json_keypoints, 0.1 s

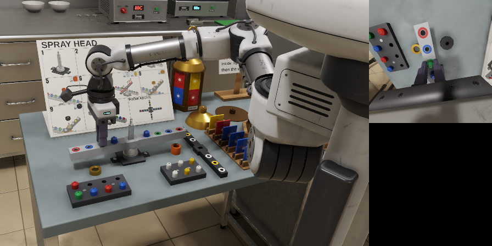R 745 -11 77, -1 0 -100, 93 -37 -1, 15. Base. Camera 45 507 590, 56 -69 -46, -75 -66 9
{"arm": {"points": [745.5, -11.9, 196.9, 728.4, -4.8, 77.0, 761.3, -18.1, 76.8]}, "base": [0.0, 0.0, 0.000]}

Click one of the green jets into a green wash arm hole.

{"arm": {"points": [745.5, -12.1, 185.9, 735.4, -7.6, 66.0, 754.4, -15.3, 65.9]}, "base": [-0.2, 0.0, 0.000]}
